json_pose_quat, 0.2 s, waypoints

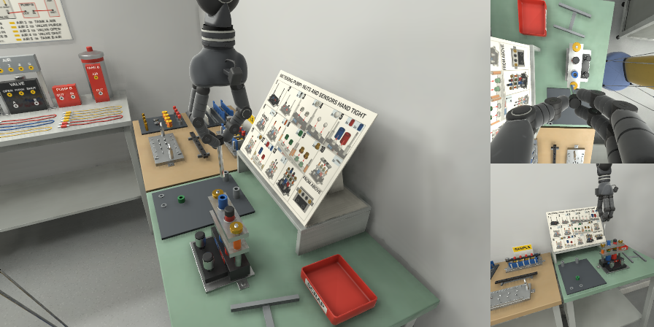R 616 -257 1169, -4 2 -100, -94 34 5, 9, tips 0 -16 176, 15 17 178, -15 15 178. Camera 284 -696 1435, 57 63 -53, 73 -68 -2
{"arm": {"position": [0.616, -0.257, 1.169], "rotation": [0.010, 0.572, -0.820, -0.022], "gripper": 0.009, "thumb": [0.000, -0.016, 0.176], "index": [0.015, 0.017, 0.178], "middle": [-0.015, 0.015, 0.178]}}

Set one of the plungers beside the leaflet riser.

{"arm": {"position": [0.644, -0.223, 1.148], "rotation": [0.011, 0.572, -0.820, -0.022], "gripper": 0.000, "thumb": [0.000, -0.008, 0.173], "index": [0.015, 0.009, 0.175], "middle": [-0.015, 0.009, 0.176]}}
